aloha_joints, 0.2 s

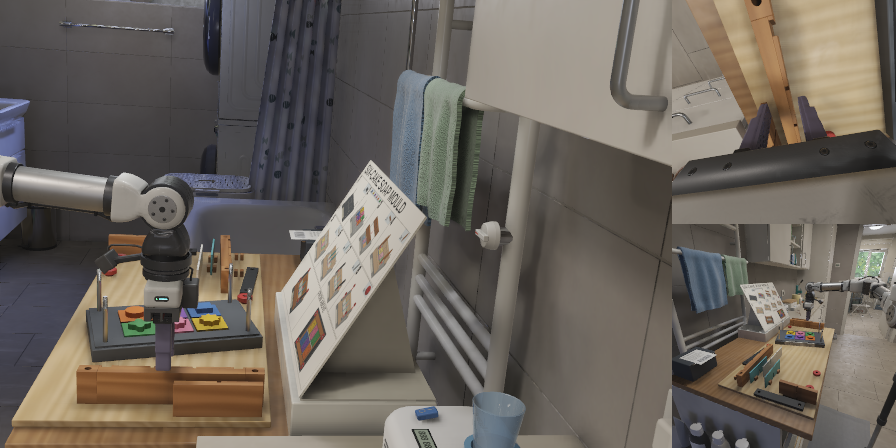R joints 83 102 -97 79 -76 85 -4, 676 -408 85, 0 1 -100, 1 100 1, 36. Torso joints 616. Camera 760 -1424 552, 14 96 -25, 99 -13 7
[1.442, 1.783, -1.693, 1.380, -1.331, 1.491, -0.074, 0.33, 0.616]

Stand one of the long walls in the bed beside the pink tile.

[1.441, 1.771, -1.703, 1.384, -1.341, 1.478, -0.072, 0.33, 0.616]
